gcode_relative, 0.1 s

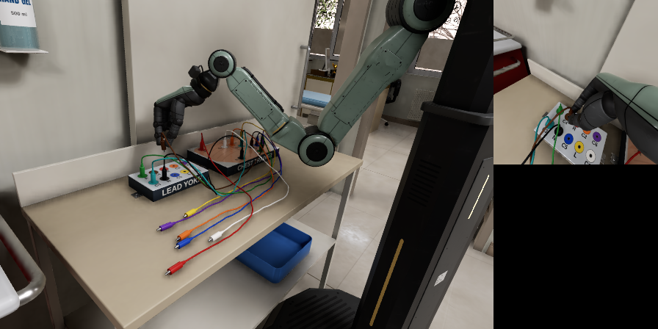R 394 510 140, -25 30 -92, 85 52 -6, 0, tips 18 43 150, 21 69 152, 8 54 76, -14 52 68. Base. Camera -378 748 424, 76 -51 -40, -52 -85 9

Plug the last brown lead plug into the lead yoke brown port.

G91 G1 X5.6 Y-1.7 Z-11.3 A2.5 B1.4 C-5.0 S0.6
M100 (thumb) 0.1 1.3 0.1
M100 (index) 0.1 -0.9 -0.2
